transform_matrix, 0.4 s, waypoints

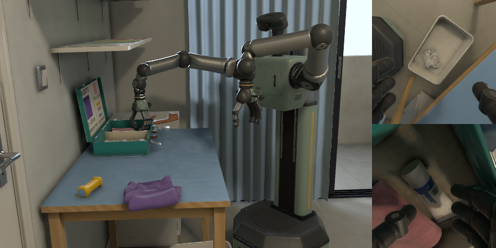R 647 -446 831, 11 12 -99, -43 90 6, 39, tips 0 -29 145, 23 28 147, 0 28 147, -23 28 147. L 499 213 951, 1 0 -100, 100 0 1, 89, tips 0 54 145, 23 -53 147, 0 -52 147, -23 -53 147. Base. Camera 1671 1380 1352, -57 -78 -24, -80 60 -3
right matrix: -0.894 -0.434 0.115 0.647 -0.421 0.899 0.120 -0.446 -0.155 0.059 -0.986 0.831; gripper: 0.039; thumb: 0.000 -0.029 0.145; index: 0.023 0.028 0.147; middle: 0.000 0.028 0.147; ring: -0.023 0.028 0.147
left matrix: 0.003 1.000 0.008 0.499 1.000 -0.003 0.002 0.213 0.002 0.008 -1.000 0.951; gripper: 0.089; thumb: 0.000 0.054 0.145; index: 0.023 -0.053 0.147; middle: 0.000 -0.052 0.147; ring: -0.023 -0.053 0.147
base: 0.000 0.000 0.000

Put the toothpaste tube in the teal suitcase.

right matrix: -0.978 -0.029 0.207 0.658 0.015 0.978 0.208 -0.441 -0.208 0.206 -0.956 0.832; gripper: 0.041; thumb: 0.000 -0.031 0.145; middle: 0.000 0.029 0.147; ring: -0.023 0.029 0.147
left matrix: 0.003 1.000 0.008 0.498 1.000 -0.003 0.000 0.213 0.000 0.008 -1.000 0.951; index: 0.023 -0.052 0.146; middle: 0.000 -0.053 0.147; ring: -0.023 -0.052 0.147
